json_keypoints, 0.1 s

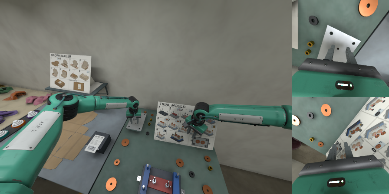R 502 -294 157, 0 -1 -100, 81 58 0, 26. L 671 85 76, -1 1 -100, 0 100 1, 38. Base. Camera 145 -2 719, 81 -1 -59, -1 -100 0
{"right": {"points": [502.2, -293.5, 276.6, 483.5, -307.6, 156.7, 520.8, -280.9, 156.5]}, "left": {"points": [672.3, 84.5, 195.6, 670.8, 114.2, 75.8, 671.0, 56.2, 75.4]}, "base": [0.0, 0.0, 0.000]}

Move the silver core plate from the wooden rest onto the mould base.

{"right": {"points": [502.0, -292.5, 283.5, 483.4, -306.6, 163.6, 520.7, -279.9, 163.5]}, "left": {"points": [673.2, 86.4, 195.8, 674.2, 116.2, 76.0, 671.4, 58.3, 75.6]}, "base": [-0.3, 0.0, 0.000]}
